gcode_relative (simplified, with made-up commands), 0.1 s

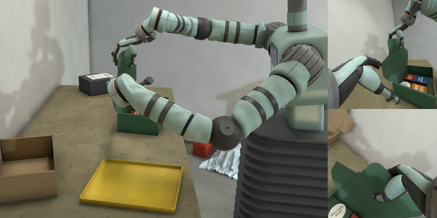R 642 28 239, 14 -1 -99, 99 -1 14, 36, tips 13 15 105, 18 64 105, 4 64 105. L 594 204 175, -11 -72 -68, -78 49 -39, 81, tips 13 11 103, 18 -89 104, 3 -90 105. Base. Camera 307 1300 537, 13 -93 -34, -99 -15 4

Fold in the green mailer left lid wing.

T1 G91 G1 X0.1 Y0.2 Z-0.3 A0.0 B0.0 C0.0 S35.6
T2 G91 G1 X6.6 Y6.7 Z4.7 A-2.3 B1.6 C2.8 S80.6
